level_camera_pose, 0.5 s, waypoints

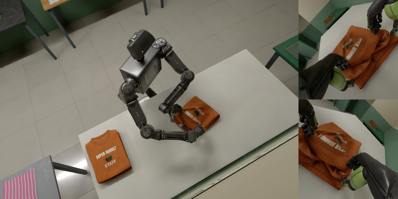R 197 1421 416, -2 100 0, 71 1 71, 42, tips 15 18 124, 21 76 125, 4 75 125, -12 76 122, -27 78 109. L 66 1420 566, 0 100 -1, -92 -1 -38, 42, tips 15 -18 124, 21 -75 125, 4 -75 125, -12 -76 122, -28 -78 109. Base. Camera 1479, -10 89 45, 99 12 0
R549855354498600500571501571042t500500500i500500500m500500500r500500500l500500500 L517855392500600499408499462042t500500500i500500500m500500500r500500500l500500500 B500500500

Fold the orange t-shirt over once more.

R552846357498600500571501571042r500501500 L520845395500600499405499467042
